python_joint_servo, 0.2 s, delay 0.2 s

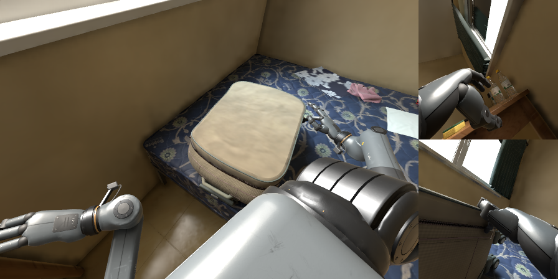R joints -34 40 53 67 137 -53 -73, 255 -744 173, 74 6 -67, 63 -41 66, 11, tips 77 85 67, 26 71 125, 6 153 101, -22 144 97. L joints -6 6 -35 104 -100 -103 85, 426 243 297, 32 83 -45, -9 -45 -89, 73, tips 17 -2 123, 28 -91 125, 6 -91 125, -17 -91 121. Torso joints 472. Base. Head -38 50. Camera 110 -47 722, 51 -40 -76, -62 -79 0
right.servo_j([-0.596, 0.703, 0.920, 1.166, 2.389, -0.927, -1.265])
right.gripper.move(0.011)
right.move_thumb(0.077, 0.085, 0.067)
right.move_index(0.026, 0.071, 0.125)
right.move_middle(0.006, 0.153, 0.101)
right.move_ring(-0.022, 0.144, 0.097)
left.servo_j([-0.098, 0.100, -0.603, 1.811, -1.747, -1.805, 1.483])
left.gripper.move(0.073)
left.move_thumb(0.017, -0.002, 0.123)
left.move_index(0.028, -0.091, 0.125)
left.move_middle(0.006, -0.091, 0.125)
left.move_ring(-0.017, -0.091, 0.121)
torso.move(0.472)
base.move(0.000, 0.000, 0.000)
head.move(-0.664, 0.871)

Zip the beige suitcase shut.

right.servo_j([-0.643, 0.892, 0.772, 1.153, 2.322, -0.725, -0.897])
right.gripper.move(0.013)
right.move_index(0.027, 0.075, 0.125)
right.move_middle(0.006, 0.152, 0.102)
left.servo_j([-0.098, 0.100, -0.602, 1.810, -1.746, -1.805, 1.484])
left.move_index(0.028, -0.091, 0.124)
left.move_middle(0.006, -0.092, 0.125)
head.move(-0.663, 0.871)
